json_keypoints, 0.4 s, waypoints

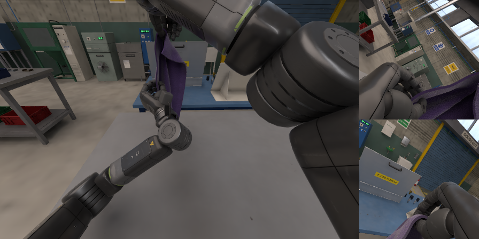R 665 49 474, 54 -4 -84, 80 -28 53, 0, tips 14 44 123, 17 58 125, 4 55 124, -13 52 122, -27 54 109. L 615 75 335, 94 -20 26, -21 -98 0, 7, tips 17 -42 120, 20 -61 123, 4 -67 124, -12 -67 122, -28 -69 109. Base. Head 0 26. Camera 164 1 492, 82 0 -57, 0 -100 0
{"right": {"points": [599.4, 54.6, 574.6, 656.5, 52.2, 468.6, 672.5, 46.6, 479.2], "thumb": [14.0, 43.7, 122.6], "index": [17.1, 58.2, 124.8], "middle": [4.4, 55.3, 124.0], "ring": [-12.9, 52.5, 121.9], "little": [-27.3, 54.5, 109.5]}, "left": {"points": [502.0, 98.8, 303.6, 612.4, 61.5, 335.2, 618.0, 87.6, 335.2], "thumb": [16.6, -42.3, 119.9], "index": [20.2, -61.5, 123.4], "middle": [4.2, -66.6, 124.1], "ring": [-12.0, -66.6, 121.8], "little": [-28.0, -68.6, 109.1]}, "base": [0.0, 0.0, 0.000], "head": [-0.001, 0.452]}

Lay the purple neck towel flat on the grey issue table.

{"right": {"points": [598.9, 54.0, 575.7, 655.3, 52.1, 469.4, 671.4, 46.6, 479.9], "thumb": [19.8, 72.9, 106.5], "index": [19.4, 39.5, 117.3], "middle": [5.0, 48.0, 120.6], "ring": [-12.9, 53.3, 121.9], "little": [-27.1, 55.4, 109.5]}, "left": {"points": [499.6, 100.1, 304.3, 608.8, 55.7, 335.2, 617.5, 97.3, 335.1], "thumb": [15.1, -29.3, 124.3], "index": [20.7, -65.4, 125.8], "middle": [4.2, -65.5, 125.6], "ring": [-12.1, -66.0, 121.8], "little": [-27.0, -67.9, 109.1]}, "base": [0.0, 0.3, 0.000]}
